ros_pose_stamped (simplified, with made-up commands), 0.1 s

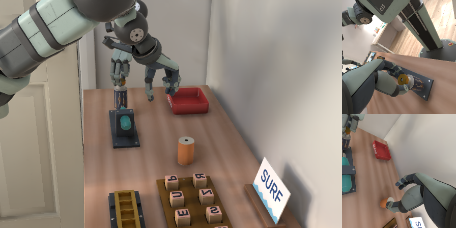R 456 -189 992, 0 0 -100, 98 18 0, 45, tips 13 10 104, 20 68 105, 5 68 105, -9 34 55. L 477 65 936, 0 0 -100, 74 68 0, 27, tips 12 -19 104, 20 -58 105, 6 -60 105, -8 -34 55. Base. Camera -70 -1038 1415, 50 75 -43, 84 -54 3
right_pose: {position: {x: 0.4557, y: -0.1887, z: 0.9925}, orientation: {x: -0.642, y: -0.767, z: 0.001, w: 0.001}}
right_gripper: {position: 0.0452}
right_thumb: {thumb_x: 0.0125, thumb_y: 0.0104, thumb_z: 0.1044}
right_index: {index_x: 0.0198, index_y: 0.0679, index_z: 0.1051}
right_middle: {middle_x: 0.0051, middle_y: 0.0685, middle_z: 0.1049}
right_ring: {ring_x: -0.0087, ring_y: 0.0337, ring_z: 0.0554}
left_pose: {position: {x: 0.4766, y: 0.0646, z: 0.9357}, orientation: {x: -0.403, y: -0.915, z: 0.001, w: 0.001}}
left_gripper: {position: 0.0269}
left_thumb: {thumb_x: 0.0123, thumb_y: -0.0192, thumb_z: 0.1043}
left_index: {index_x: 0.0201, index_y: -0.0578, index_z: 0.1052}
left_middle: {middle_x: 0.0056, middle_y: -0.0597, middle_z: 0.1049}
left_ring: {ring_x: -0.0082, ring_y: -0.0336, ring_z: 0.0553}
base: {forward: 0.0000, left: 0.0000, turn_left: 0.000}

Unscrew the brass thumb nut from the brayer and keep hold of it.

right_pose: {position: {x: 0.4558, y: -0.1883, z: 0.9926}, orientation: {x: -0.642, y: -0.767, z: 0.001, w: 0.000}}
right_gripper: {position: 0.0449}
right_thumb: {thumb_x: 0.0127, thumb_y: 0.0103, thumb_z: 0.1044}
right_index: {index_x: 0.0197, index_y: 0.0680, index_z: 0.1051}
right_middle: {middle_x: 0.0051, middle_y: 0.0679, middle_z: 0.1048}
right_ring: {ring_x: -0.0085, ring_y: 0.0337, ring_z: 0.0557}
left_pose: {position: {x: 0.4765, y: 0.0651, z: 0.9359}, orientation: {x: -0.339, y: -0.941, z: 0.001, w: 0.001}}
left_gripper: {position: 0.0240}
left_thumb: {thumb_x: 0.0128, thumb_y: -0.0242, thumb_z: 0.1033}
left_index: {index_x: 0.0200, index_y: -0.0566, index_z: 0.1051}
left_middle: {middle_x: 0.0051, middle_y: -0.0567, middle_z: 0.1044}
left_ring: {ring_x: -0.0082, ring_y: -0.0336, ring_z: 0.0554}
base: {forward: -0.0001, left: 0.0000, turn_left: 0.000}
